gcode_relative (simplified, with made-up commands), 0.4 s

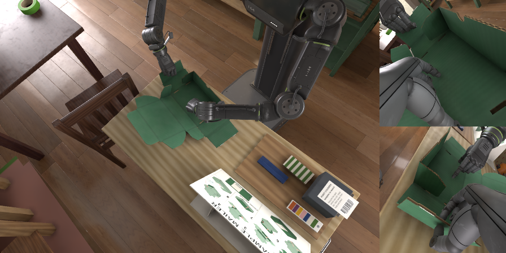R 466 -209 51, -2 -9 -100, 18 98 -9, 4, tips 14 22 90, 17 41 89, 5 36 61, -8 34 55, -18 33 49. L 501 12 11, 0 -1 -100, 9 100 -1, 62, tips 13 12 102, 13 -88 104, 5 -37 62, -8 -33 56, -18 -33 50. Base. Camera 779 454 1071, -17 -36 -92, -75 65 -11

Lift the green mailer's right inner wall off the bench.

T1 G91 G1 X3.3 Y44.5 Z33.7 A-10.7 B2.0 C-0.1 S0.0
T1 M100 (thumb) 2.2 14.9 -7.3
T1 M100 (index) 2.4 -11.6 -7.0
T1 M100 (middle) 0.1 0.0 -2.3
T1 M100 (ring) 0.0 0.0 -1.4
T1 M100 (little) 0.9 1.1 -2.1
T2 G91 G1 X0.0 Y0.0 Z0.0 A0.0 B0.0 C0.0 S47.1
